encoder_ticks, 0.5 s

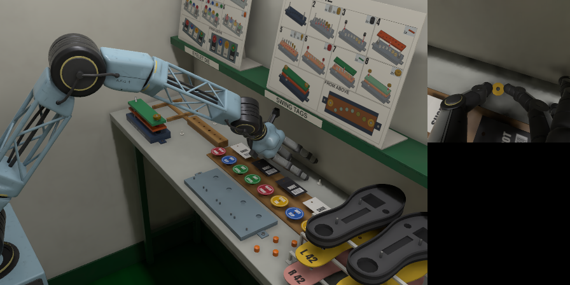R joints 17 33 2 89 38 27 33, 931 -152 23, 63 13 -77, 21 -98 0, 22, tips 0 -25 176, 30 120 161, 0 20 178, -30 121 160. Torso joints 258. Base. Camera 68 -1015 783, 50 70 -51, 81 -58 -1
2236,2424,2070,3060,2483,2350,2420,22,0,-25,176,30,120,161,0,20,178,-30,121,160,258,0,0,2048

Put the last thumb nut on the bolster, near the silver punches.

2232,2415,2065,3060,2479,2358,2427,7,0,-21,175,30,108,169,0,14,176,-30,107,170,258,0,0,2048
